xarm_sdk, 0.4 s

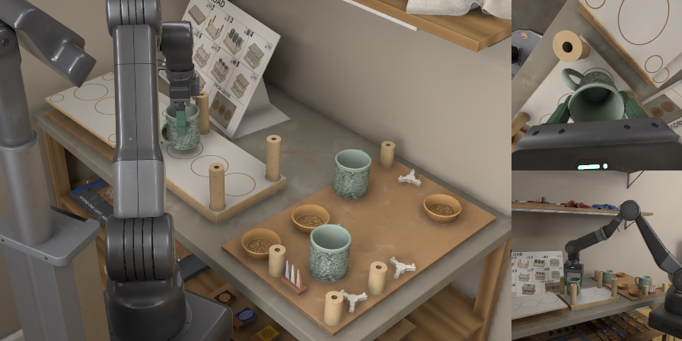R 592 258 115, 0 0 -100, 87 50 0, 83. Base. Camera -771 -671 1142, 72 38 -58, 47 -88 1
arm.set_servo_cartesian([591.7, 257.7, 115.0, -179.9, 0.0, 119.7])
arm.set_gripper_position(645)
base.move(0.0, 0.0, 0.0)

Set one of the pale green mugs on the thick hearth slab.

arm.set_servo_cartesian([592.1, 257.1, 108.3, -180.0, 0.1, 119.8])
arm.set_gripper_position(567)
base.move(0.1, 0.1, 0.0)
